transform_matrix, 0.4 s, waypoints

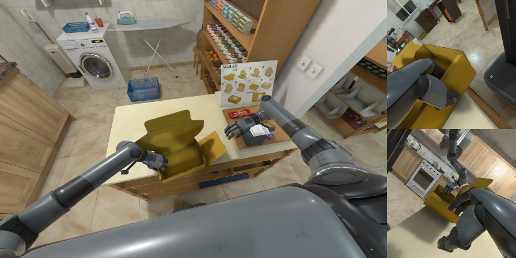R 456 -320 951, -7 50 -86, -14 85 51, 63, tips 17 5 124, 27 84 125, 6 85 125, -16 85 121. L 383 119 876, 1 0 -100, 27 96 0, 2, tips 23 -38 123, 25 -61 125, 6 -52 125, -14 -64 123. Base. Head -12 55. Camera 121 -16 1580, 56 -12 -82, -21 -98 0
right matrix: -0.988 -0.139 -0.069 0.456 -0.155 0.850 0.503 -0.320 -0.011 0.507 -0.862 0.951; gripper: 0.063; thumb: 0.017 0.005 0.124; index: 0.027 0.084 0.125; middle: 0.006 0.085 0.125; ring: -0.016 0.085 0.121
left matrix: -0.962 0.274 0.006 0.383 0.274 0.962 -0.003 0.119 -0.007 -0.001 -1.000 0.876; gripper: 0.002; thumb: 0.023 -0.038 0.123; index: 0.025 -0.061 0.125; middle: 0.006 -0.052 0.125; ring: -0.014 -0.064 0.123
base: 0.000 0.000 0.000
head: -0.209 0.959

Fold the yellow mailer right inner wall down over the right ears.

right matrix: -0.987 -0.139 -0.086 0.455 -0.163 0.819 0.550 -0.325 -0.006 0.557 -0.831 0.925; gripper: 0.060; thumb: 0.017 0.008 0.124; index: 0.027 0.083 0.125; ring: -0.016 0.084 0.121
left matrix: -0.961 0.276 0.004 0.383 0.276 0.961 -0.003 0.120 -0.005 -0.002 -1.000 0.876; gripper: 0.000; thumb: 0.022 -0.057 0.115; index: 0.024 -0.050 0.122; middle: 0.006 -0.043 0.120
head: -0.212 0.957
